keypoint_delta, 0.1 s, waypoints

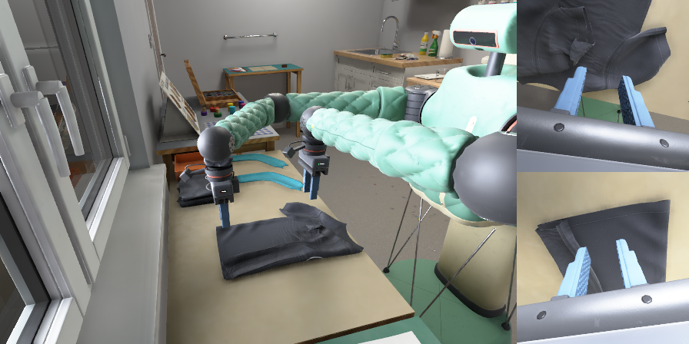R -108 477 684, 2 100 -8, -23 8 97, 33. L 135 468 796, -6 99 -10, -23 8 97, 40. Base. Camera 577, -2 45 89, 100 4 0

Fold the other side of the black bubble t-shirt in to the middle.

R496508512501498497501500497 L493507507499501497499499497 B500501500
